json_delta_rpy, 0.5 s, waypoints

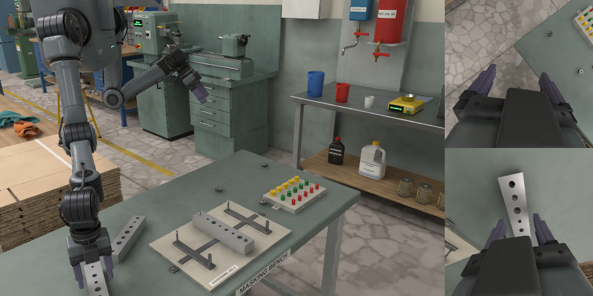R 243 -707 874, 0 0 -100, -87 -49 -1, 60. L 430 202 1084, 57 0 -82, 0 -100 0, 94. Base. Camera 613 -1413 1526, -6 92 -39, 100 6 -2

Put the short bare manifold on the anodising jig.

{"right": {"position": {"x": 0.0, "y": -0.6, "z": -30.8}, "rotation": {"roll": -0.5, "pitch": 0.0, "yaw": -0.5}}, "left": {"position": {"x": -0.1, "y": 0.3, "z": 0.1}}}
